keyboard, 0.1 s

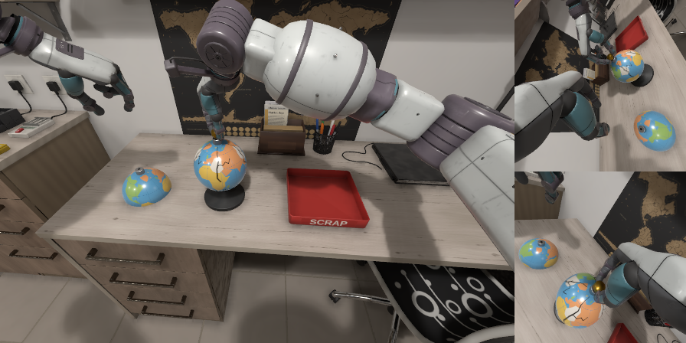R -112 272 517, 1 100 -1, -37 1 93, 9, tips 17 35 154, 28 76 155, 9 54 88. L -361 206 510, -16 90 40, -93 0 -36, 26, tips 21 -26 153, 22 -90 154, 9 -54 93. Base. Camera 526, 0 63 78, 100 0 0

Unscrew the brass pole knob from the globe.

R> x9
